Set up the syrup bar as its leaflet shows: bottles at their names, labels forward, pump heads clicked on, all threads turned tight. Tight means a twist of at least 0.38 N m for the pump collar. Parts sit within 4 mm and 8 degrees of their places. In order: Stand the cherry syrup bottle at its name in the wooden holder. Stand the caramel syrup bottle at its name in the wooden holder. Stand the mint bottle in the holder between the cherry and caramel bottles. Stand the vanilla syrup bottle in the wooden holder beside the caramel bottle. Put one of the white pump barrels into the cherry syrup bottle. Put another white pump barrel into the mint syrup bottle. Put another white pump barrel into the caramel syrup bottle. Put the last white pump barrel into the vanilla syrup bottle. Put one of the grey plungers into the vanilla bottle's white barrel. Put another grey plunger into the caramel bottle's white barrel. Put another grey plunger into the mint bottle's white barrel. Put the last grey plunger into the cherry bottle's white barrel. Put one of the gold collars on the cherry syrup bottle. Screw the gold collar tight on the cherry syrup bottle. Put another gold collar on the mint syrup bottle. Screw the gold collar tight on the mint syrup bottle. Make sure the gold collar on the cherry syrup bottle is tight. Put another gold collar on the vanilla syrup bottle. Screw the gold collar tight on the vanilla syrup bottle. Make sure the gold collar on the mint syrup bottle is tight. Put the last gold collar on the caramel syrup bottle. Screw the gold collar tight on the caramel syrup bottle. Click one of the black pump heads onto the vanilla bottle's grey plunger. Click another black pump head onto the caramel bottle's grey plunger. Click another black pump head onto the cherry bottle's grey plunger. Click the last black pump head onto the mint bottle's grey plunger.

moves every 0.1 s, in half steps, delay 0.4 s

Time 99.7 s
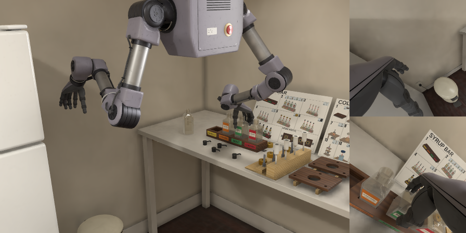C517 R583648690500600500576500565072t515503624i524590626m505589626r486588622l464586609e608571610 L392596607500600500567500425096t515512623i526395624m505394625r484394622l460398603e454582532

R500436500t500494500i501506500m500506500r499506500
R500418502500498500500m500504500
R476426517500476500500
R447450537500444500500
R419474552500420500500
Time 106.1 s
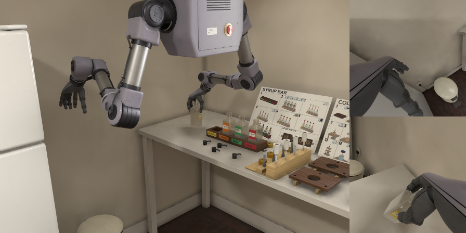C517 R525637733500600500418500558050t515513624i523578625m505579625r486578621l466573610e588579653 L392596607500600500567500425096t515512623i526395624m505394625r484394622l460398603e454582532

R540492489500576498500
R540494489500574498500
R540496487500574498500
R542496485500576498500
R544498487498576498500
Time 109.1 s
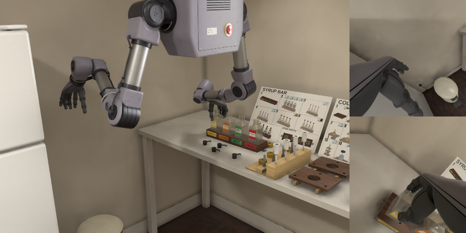C517 R553648724500600500574500568050t515513624i523578625m505579625r486578621l466573610e575586636 L392596607500600500567500425096t515512623i526395624m505394625r484394622l460398603e454582532

R500500498t500499500i500499500m500499500r500500501
Ri500501500m500501500r500501500l500501500
hold
Rt500501500i500501500m500501500r500501499l500502500
Rt500499500i500501500m500501500r500502500l500502500
Rt500495500i500505500m500505500r500505500l499505500
R500500500t500493500i501509500m500509500r499508500l498512500
Rt500492500i501510500m500511500r499510500l498512500
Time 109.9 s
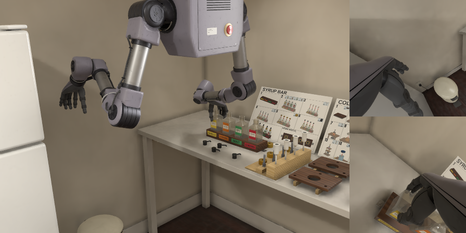C517 R553648724500600500574500568054t515511624i524580626m505580625r486579622l466574610e575586636 L392596607500600500567500425096t515512623i526395624m505394625r484394622l460398603e454582532

Rt500493500i501508500m500509500r499510500l498509499
Rm500504500l499505499
Rr500503500l499504499
R500494500 L500494500
R500484500e502484500 L500484500e500484500
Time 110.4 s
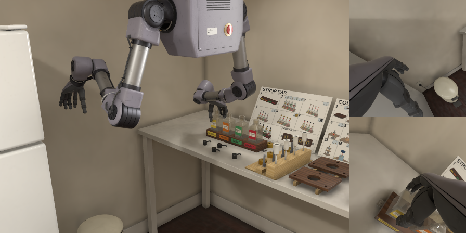C517 R553648723500600500574500568074t515502625i525592626m505592626r485591622l463588609e575586636 L392596607500600500567500425096t515512623i526395624m505394625r484394622l460398603e454582532

R500470500e500466500 L500468500e502466500
R500456500e500454500 L500454500e500454500
R500448500e504456500 L500448500e494454500
R500446500e504456500 L500448500e494456500
R500454500e502458500 L500456500e498458500
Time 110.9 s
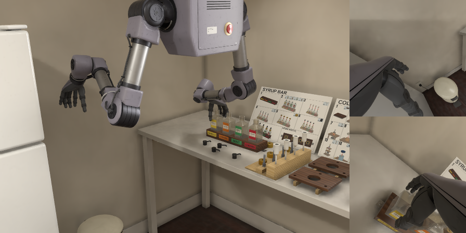C517 R553645723500600500574500568078t515500624i525593626m505593625r485594622l462592608e575585636 L392593607500600500567500425096t515512623i526395624m505394625r484394622l460398603e454582532

R500458500e500458500 L500458500e500458500
R500460500e500458500 L500460500e500458500
R500460500e500458500 L500460500e500458500
R500460500e500458500 L500460500e502458500
R500458500e500458500 L500458500e500458500
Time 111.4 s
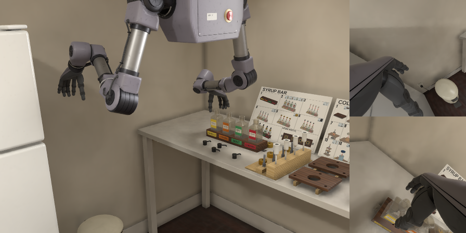C517 R553632723500600500574500568078t515500624i525593626m505593625r485594622l462592608e576573636 L392581607500600500567500425096t515512623i526395624m505394625r484394622l460398603e453570532

R500458500e500458500 L500460500e500458500
R500468500e498458500 L500468500e506460500
R500484500e496470500 L500482500e508472500
hold
L500500500
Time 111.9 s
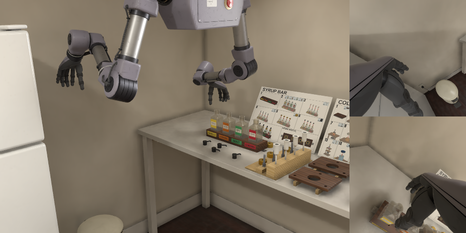C517 R553620723500600500574500568078t515500624i525593626m505593625r485594622l462592608e576560636 L392568607500600500566500425096t515512623i526395624m505394625r484394622l460398603e453556532

hold
hold
hold
B500500497
B499502489
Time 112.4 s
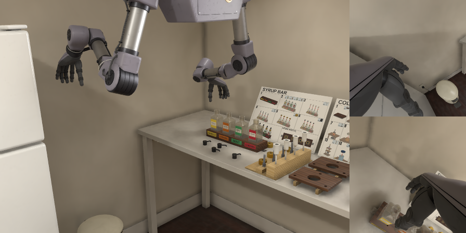C517 R553618723500600500574500568078t515500624i525593626m505593625r485594622l462592608e575556636 L392566607500600500567500425096t515512623i526395624m505394625r484394622l460398603e454553532

B498504477
B497507465
B497509454
B496510444
B496512437
B495513429
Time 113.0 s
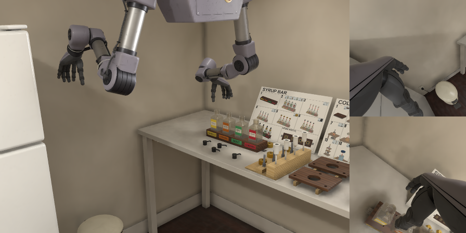C517 R561618720500600500578500563078t515500624i525593626m505593625r485594622l462592608e578556632 L393566613500600500562500422096t515512623i526395624m505394625r484394622l460398603e450553535

B495514425
B495515422
B495516419
B495516420
B495515420
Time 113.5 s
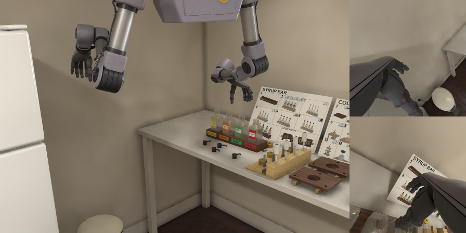C517 R586618704500600500589500546078t515500624i525593626m505593625r485594622l462592608e583556617 L399566635500600500544500410096t515512623i526395624m505394625r484394622l460398603e441553545

B495514425
B496513430
B496512437
B497510446
B497509454
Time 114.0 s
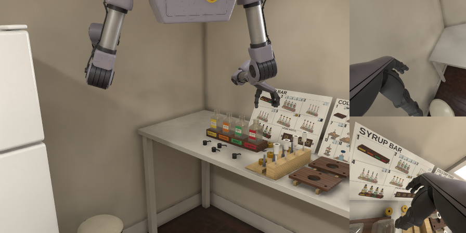C517 R614618675500600500598500518078t515500624i525593626m505593625r485594622l462592608e586556591 L415566662500600500516500401096t515512623i526395624m505394625r484394622l460398603e429553564

B497507465
B498504477
B499502488
hold
hold
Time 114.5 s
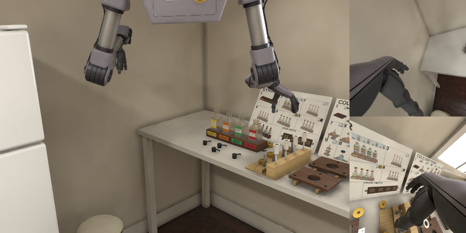C517 R628618648500600500600500496078t515500624i525593626m505593625r485594622l462592608e583556570 L432566679500600500495500400096t515512623i526395624m505394625r484394622l460398603e424553582

hold
hold
hold
hold
Rt500498500i500503500m500501500r500497500
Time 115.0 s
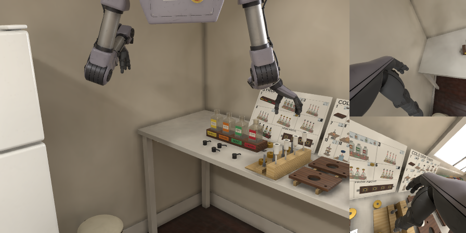C517 R630618645500600500600500494078t515500624i525593626m505593625r485594622l462592608e582556569 L433566680500600500493500400096t515512623i526395624m505394625r484394622l460398603e423553583

Rt500494500i501507500m500505500r502480495l502489503
Rt500490499i501507500m500510500r504456478l508463497
Rt500490499i501506500m500511500r503452454l511446474
Ri501506499m500508500r502470453l507461453
Rr500490473l502485460
Rr500499492l499501479
Rr500501495l500500493
R505504494t500502501i499495501m500498500l500500496
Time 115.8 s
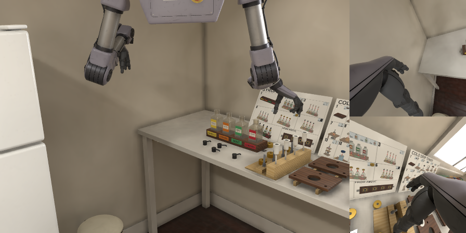C517 R630618645500600500600500494096t515489623i526603625m505604626r489543587l473543594e582556569 L433566680500600500493500400096t515512623i526395624m505394625r484394622l460398603e423553583

R518512478t500506501i499491501m500494499
R535522459t500509502i499489501m500491500r500500499
R550532440500502500500t500510501i499490500m500490500
R557538433t500510500i499490500m500490500
R554538436500502500500t500510500i499490500m500489500
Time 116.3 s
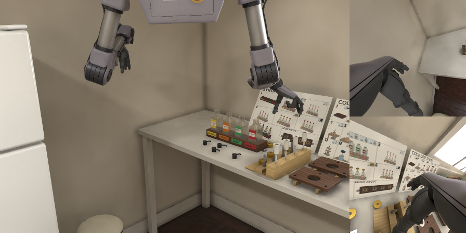C517 R630618645500600500600500494096t515488623i526604625m505606626r489540567l473537561e583556568 L433566680500600500493500400096t515512623i526395624m505394625r484394622l460398603e423553583

R546536447t500510500i499490500m500489500
R527534471t500510500i500495500m500490500
R508528488t500503500i500497500m500495500
R500516500t500502500m500497500
R500506500
